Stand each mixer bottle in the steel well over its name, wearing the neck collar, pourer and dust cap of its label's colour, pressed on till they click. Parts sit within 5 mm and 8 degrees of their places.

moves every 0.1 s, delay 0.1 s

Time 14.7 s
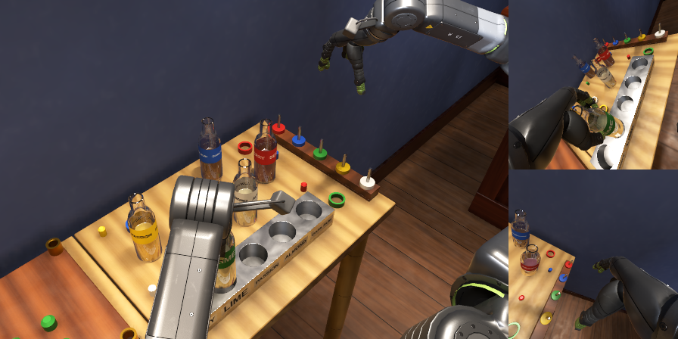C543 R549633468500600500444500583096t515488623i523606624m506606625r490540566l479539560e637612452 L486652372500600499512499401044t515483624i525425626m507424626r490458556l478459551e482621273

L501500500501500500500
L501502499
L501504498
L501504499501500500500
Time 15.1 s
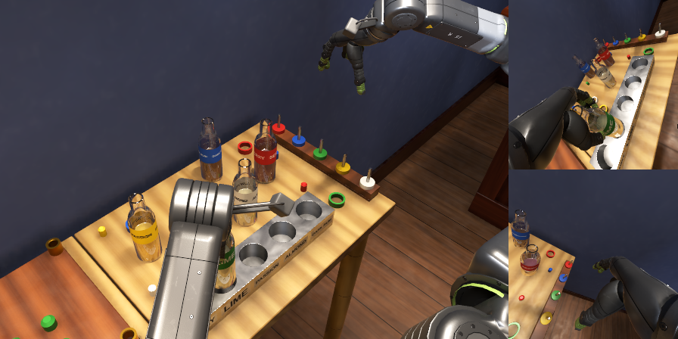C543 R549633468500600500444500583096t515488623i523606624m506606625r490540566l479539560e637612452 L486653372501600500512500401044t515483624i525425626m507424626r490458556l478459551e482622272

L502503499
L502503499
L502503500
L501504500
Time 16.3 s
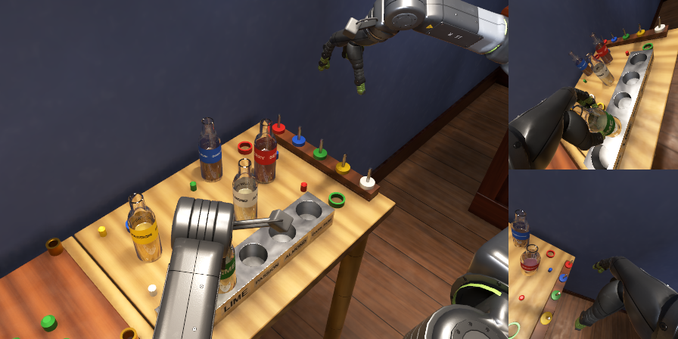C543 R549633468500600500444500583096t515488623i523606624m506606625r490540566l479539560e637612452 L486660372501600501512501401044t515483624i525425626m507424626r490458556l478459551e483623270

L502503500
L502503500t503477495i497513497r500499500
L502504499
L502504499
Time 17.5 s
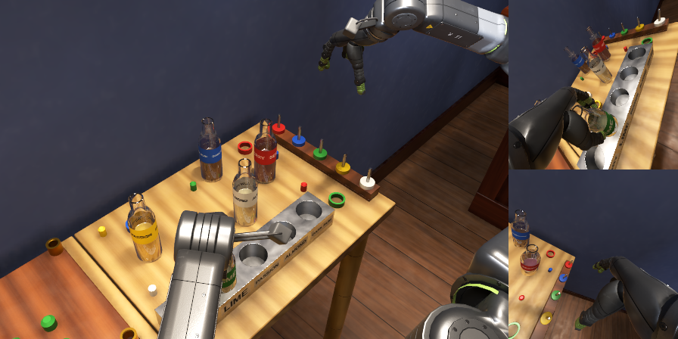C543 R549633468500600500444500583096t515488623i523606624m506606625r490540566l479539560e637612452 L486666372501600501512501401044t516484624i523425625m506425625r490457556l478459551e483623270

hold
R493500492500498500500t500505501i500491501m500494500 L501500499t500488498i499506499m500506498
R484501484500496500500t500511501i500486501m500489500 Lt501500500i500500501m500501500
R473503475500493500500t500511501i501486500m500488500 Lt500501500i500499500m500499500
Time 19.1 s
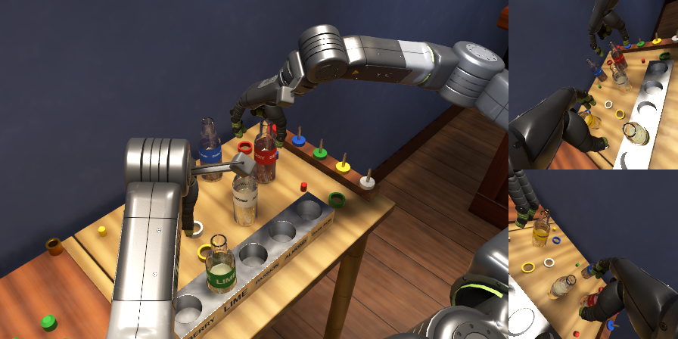C543 R500643425501600500410501543067t515506624i524588625m507588625r490540566l479539560e596613434 L469641383501600500511500401067t515494624i524412626m506412626r490459564l478460558e477616287

R491512490500497501500e494493493 L458502527l501500501e494491530
R499507497 L461507526r500501501e494497531
L465509523
R502499500 L476512515r500501501
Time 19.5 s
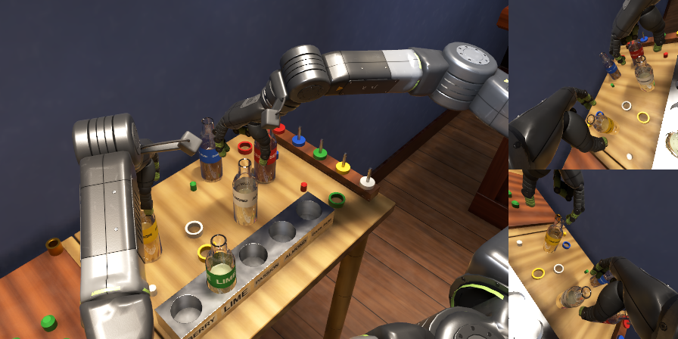C543 R496648421500600500408500540067t515506624i524588625m507588625r490540566l479539560e595611432 L452644394501600500511500401067t515494624i524412626m506412626r490459566l479460559e474614300

L488513507
L497508501
L501502500
hold
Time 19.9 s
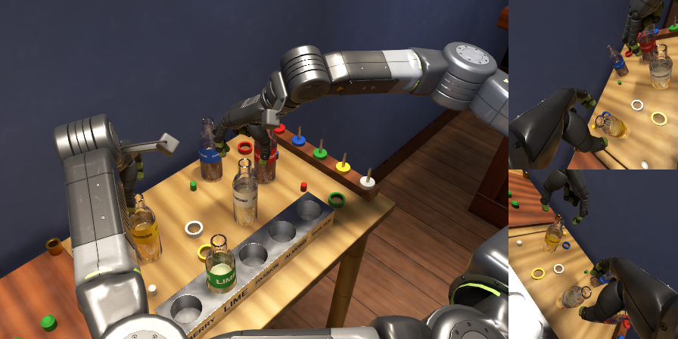C543 R496648421500600500408500540067t515506624i524588625m507588625r490540566l479539560e595611433 L446648397500600500512500401067t515494624i524412626m506412626r490460566l479460559e474615302

L502499500
hold
hold
hold
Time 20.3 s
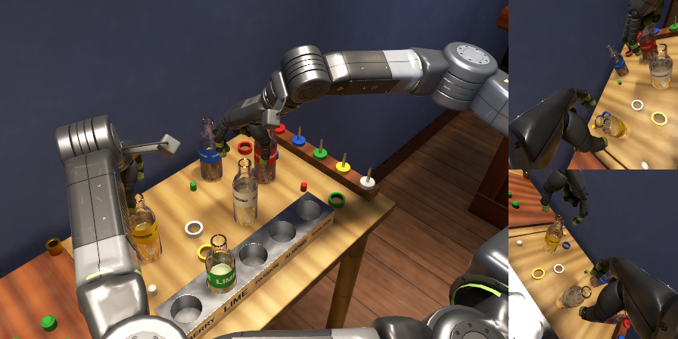C543 R496648421500600500408500540067t515506624i524588625m507588625r490540566l479539560e595611433 L447648397500600500512500401067t515494624i524412626m506412626r490460566l479460559e474615302

R503498499
hold
hold
hold
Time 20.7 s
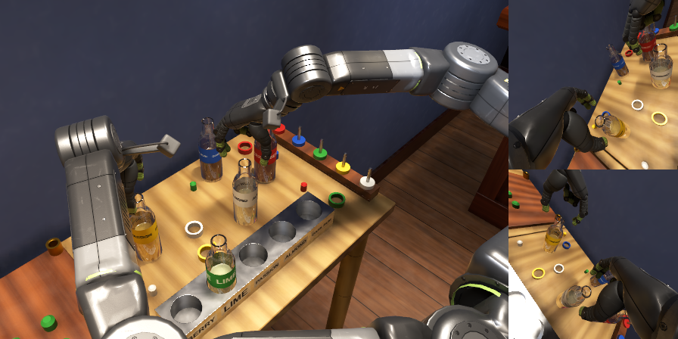C543 R496648421500600500408500540067t515506624i524588625m507588625r490540566l479539560e595611433 L447648397500600500512500401067t515494624i524412626m506412626r490460566l479460559e474615302

R502508500e500499500
R502518500e501500501
R502526501500499500500e501505502
R502529501 L501498500
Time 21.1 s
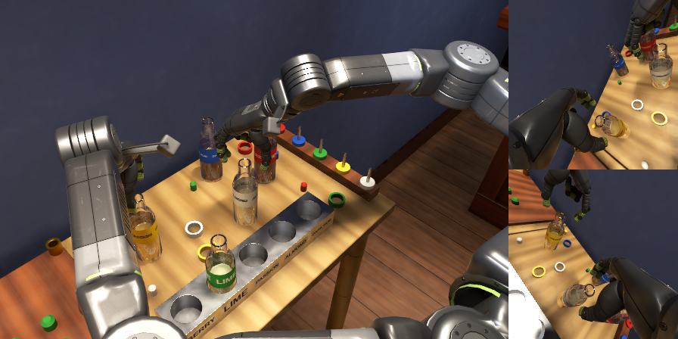C543 R496654421500600500408500539067t515506624i524588625m507588625r490540566l479539560e596612433 L447648397500600500512500401067t515494624i524412626m506412626r490460566l479460559e474615302

R502530500
R502526500e500518502
R502519499e499517501
R502511500
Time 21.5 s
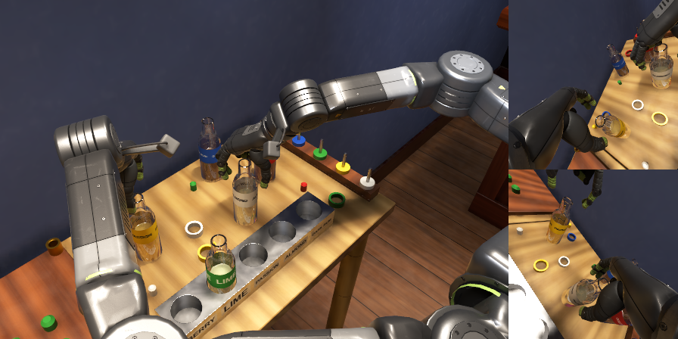C543 R496665421500600500408500539067t515506624i524588625m507588625r490540566l479539560e596618435 L446648397500600500512500401067t515494624i524412626m506412626r490460566l479460559e474615302

R501504500
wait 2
R502499499
hold
Rt500503500i500497500m500497500
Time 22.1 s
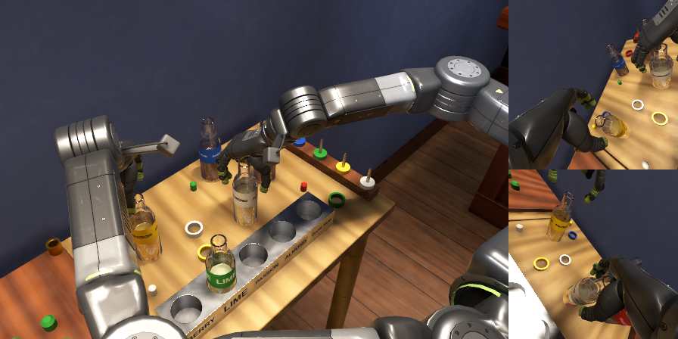C543 R496667421500600500408500539067t515506624i524588625m507588625r490540566l479539560e596619435 L446648397500600500512500401067t515494624i524412626m506412626r490460566l479460559e474615302

R501499500t500508500i500492500m500492500
R501500499t500512500i500488500m500488500
Rt500512500i500488500m500488500
Rt500510500i500488500m500488500
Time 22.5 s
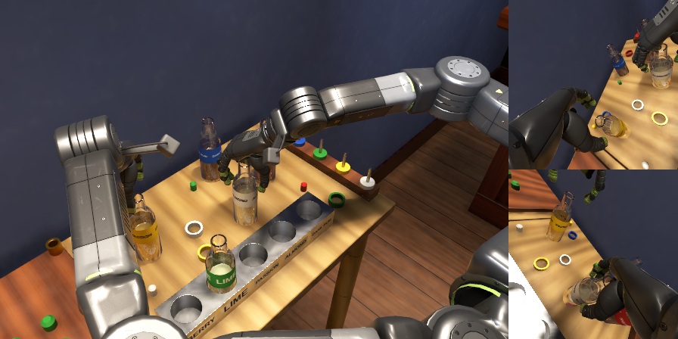C543 R496667421500600500408500539048t515515624i524578625m507578625r490540566l479539560e596620435 L446648397500600500512500401067t515494624i524412626m506412626r490460566l479460559e474615302

Rt500502500i500499500m500499500
Rt501512498i499496499m499496498r500501498l500500498
Rt502522496i499493498m499493497r500500497
R502497500t502523495i499489498m499490497r500500497l500500497
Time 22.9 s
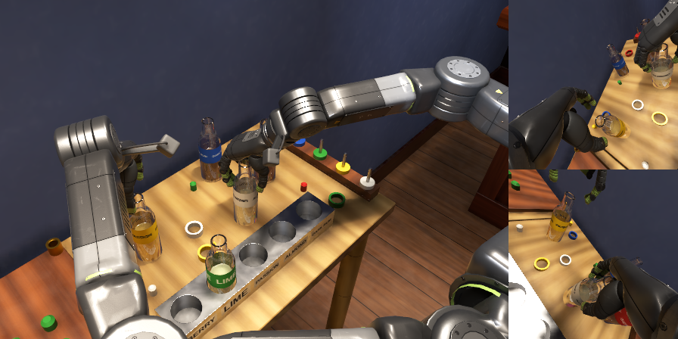C543 R496667421500600500408500539045t515516624i524577625m506576625r490540564l479539558e596620435 L446648397500600500512500401067t515494624i524412626m506412626r490460566l479460559e474615302

R502486499t502524495i499486498m500487497r500500497
R505474496r500500497l501500498
R513463486r500500497l501501498
R523458477r500500497l501501498
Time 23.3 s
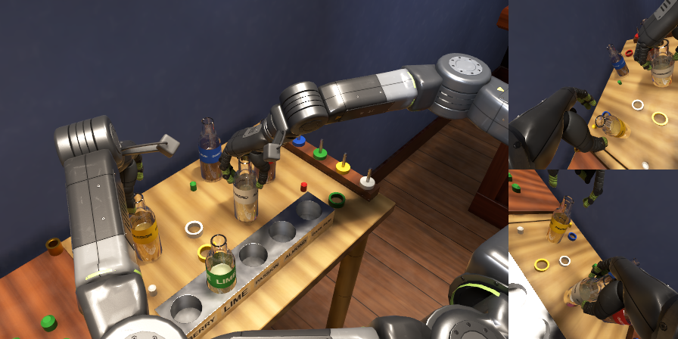C543 R497661420500600500408500539044t515517624i524576626m506576626r490540561l479539556e597615435 L446648397500600500512500401067t515494624i524412626m506412626r490460566l479460559e474615302

R530461469l500500498
R533470467500501500500r500501497l500500498
R532484467
R527496473
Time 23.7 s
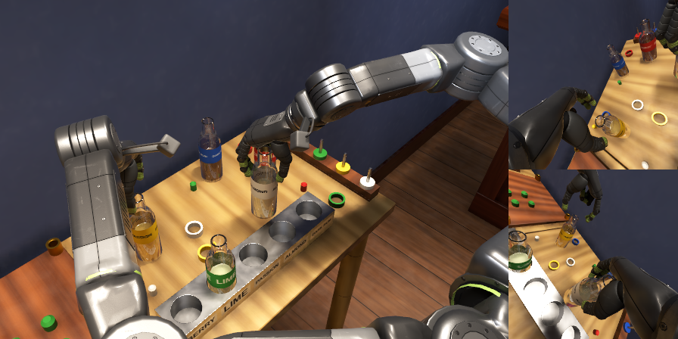C543 R509648407499600500408499540044t515517624i524576626m506575626r490541558l479540553e602606437 L447648397500600500512500401067t515494624i524412626m506412626r490460566l479460559e474615302

R517507483r499501499l500501499
R509512492
R504509497
R502503499r500501499l500501499
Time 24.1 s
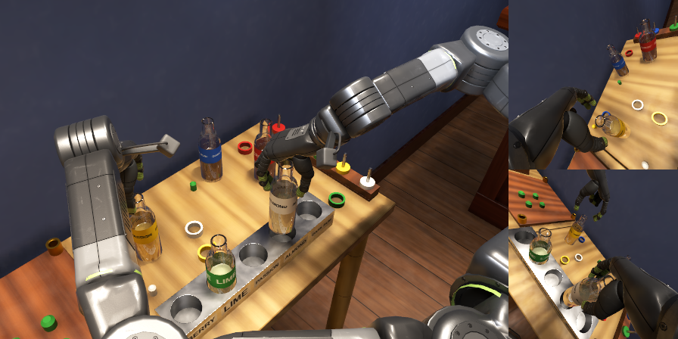C543 R515651401500600500408500540044t515517624i524576626m506575626r490542557l478541552e603607438 L446648397500600500512500401067t515494624i524412626m506412626r490460566l479460559e474615302

R502499499
hold
hold
hold
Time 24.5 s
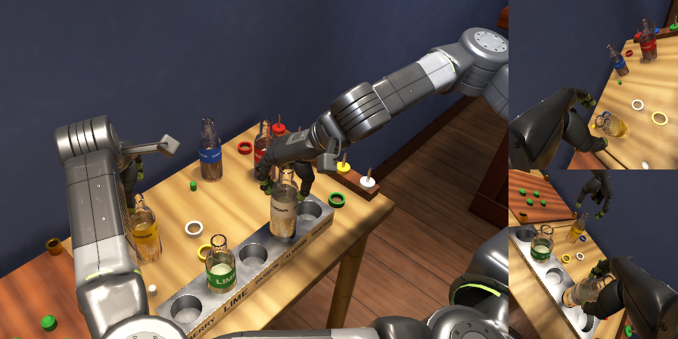C543 R515652401500600500408500540044t515517624i524576626m506575626r490542556l478542551e603607438 L446648397500600500512500401067t515494624i524412626m506412626r490460566l479460559e474615302

hold
L502501500
R501499500 L502503500
R501500500 L502504499
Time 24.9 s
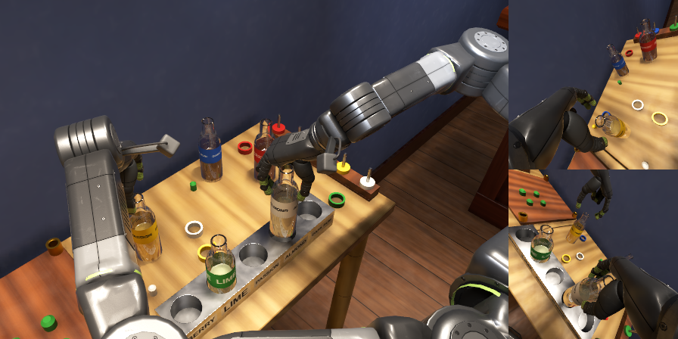C543 R515652401500600500408500540044t515517624i524576626m506575626r490542556l478542551e603607438 L447649397500600500512500401067t515494624i524412626m506412626r490460566l479460559e474615302

L502504499
R502500500 L502504500
L502505500
R502500500 L502504500
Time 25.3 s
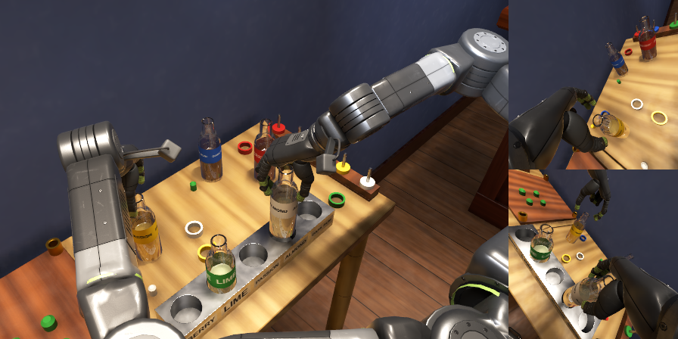C543 R515653401500600500408500540044t515517624i524576626m506575626r490542556l478542551e603608438 L447651397500600500512500401067t515494624i524412626m506412626r490460566l479460559e474616302

L501504500
R502500500 L501504500
L502504500
R502500500 L502504500
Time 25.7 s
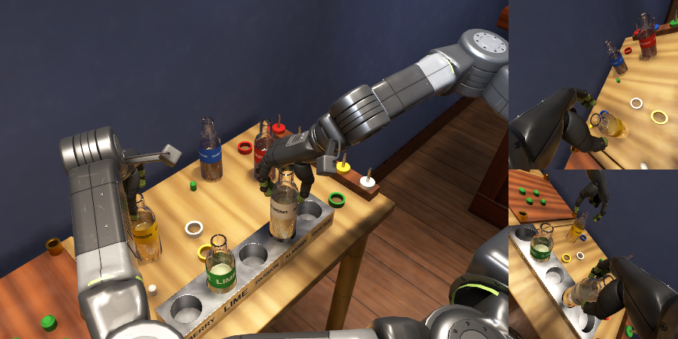C543 R515653401500600500408500540044t515517624i524576626m506575626r490542556l478542551e603608438 L447653397500600500512500401067t515494624i524412626m506412626r490460566l479460559e474617301

L502504500499500500500
R501500500 L502504499
R501500500 L502504499
R501501499 L501504499
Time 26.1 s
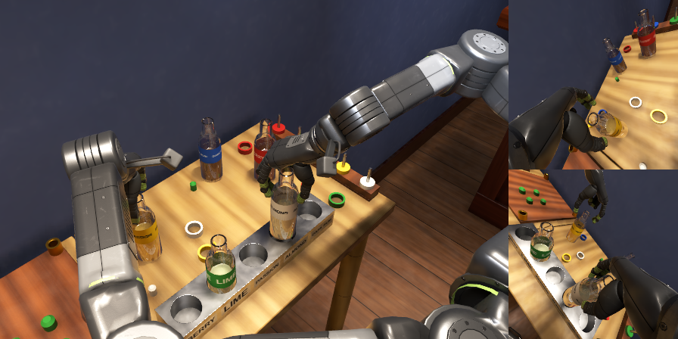C543 R515654401500600500408500540044t515517624i524576626m506575626r490542556l478542551e603609438 L447656397500600499512499401067t515494624i524412626m506412626r490460566l479460559e474618301

R502502499 L501504500
R502503500 L502504500
R502504500 L502504500
R501503500 L502504500
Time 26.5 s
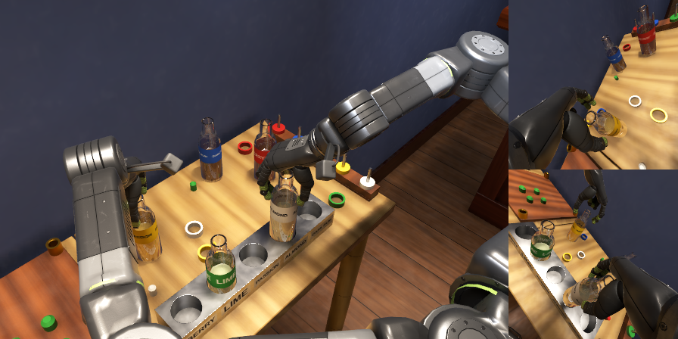C543 R515656401500600500408500540044t515517624i524576626m506575626r490542556l478542551e603610438 L447658397500600499512499401067t515494624i524412626m506412626r490460566l479460559e474618301

R501503499t503524495i497486497m500489497r500501500 L502504500
R502503499 L502504499
R502503499 L501504499
R502503500 L501504499
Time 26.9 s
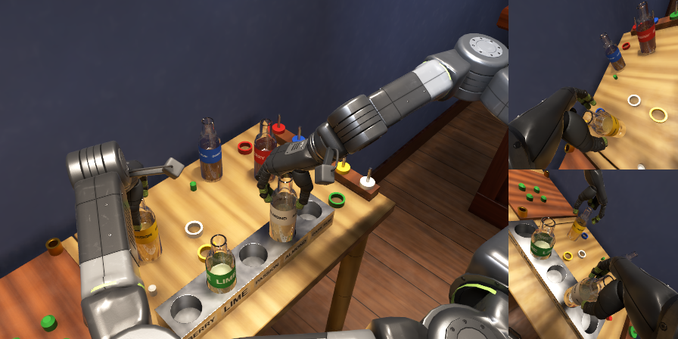C543 R515658401500600500408500540044t516516624i523576626m506575626r490543556l478542551e602611438 L447660397500600499512499401067t515494624i524412626m506412626r490460566l479460559e474619301

R501504500 L501504500
R501504500 L502504500
R502503500 L502504500
R502503500 L502504500
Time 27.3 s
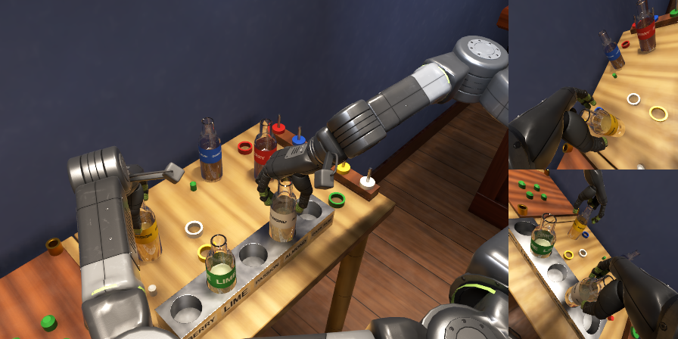C543 R515660401500600500408500540044t516516624i523576626m506575626r490543556l478542551e602612439 L447663397500600499512499401067t515494624i524412626m506412626r490460566l479460559e474620301

R502503499 L501504499
R501503499t501524495 L501504499
R501503499 L501504499e500497500
R501503500 L502504500e500498500
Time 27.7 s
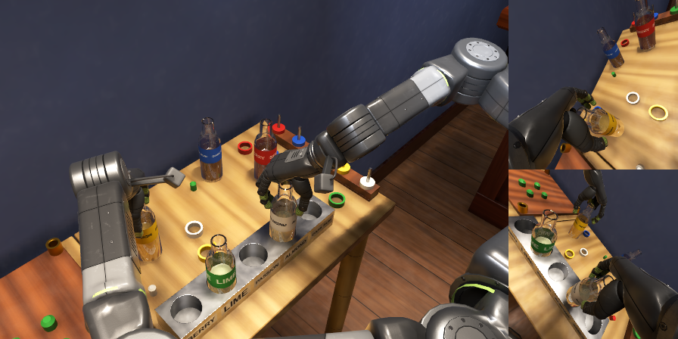C543 R515662401500600500408500540044t516516624i523576626m506575626r490543556l478542551e602613439 L447665397500600499512499401067t515494624i524412626m506412626r490460566l479460559e474620301

R502503500 L502503500
R502504500
R502503500
R502504500
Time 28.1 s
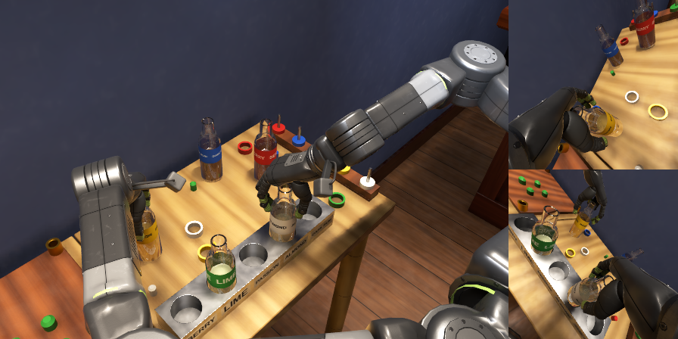C543 R515665401500600500408500540044t515516624i523576626m506575626r490543556l478542551e602614439 L447667397500600499512499401067t515494624i524412626m506412626r490460566l479460559e474620301

R502503500
R501501500
hold
hold
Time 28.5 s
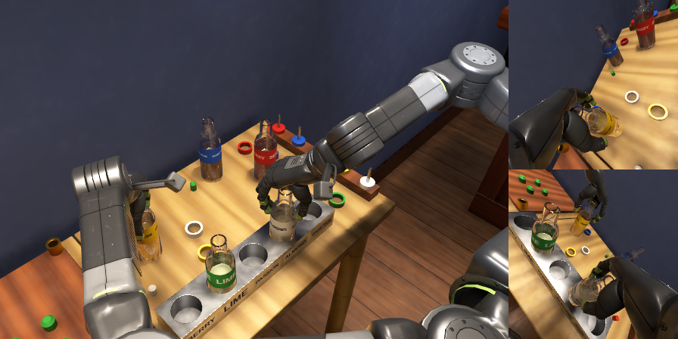C543 R515666401500600500408500540044t515516624i523576626m506575625r490543556l478542551e602615439 L447667397500600499512499401067t515494624i524412626m506412626r490460566l479460559e474620301

Rt500512498i499493499m500494498 L501500501t500494500i500505500m500506500
Rt500501500i500500501m500500501 Lt500488500i500510500m500511500
Rt500499500i500501500m500501500 Lt500488500i500511500m500512500
R502498499t500499500i500502500m500502500 Lt500489500i500512500m500512500
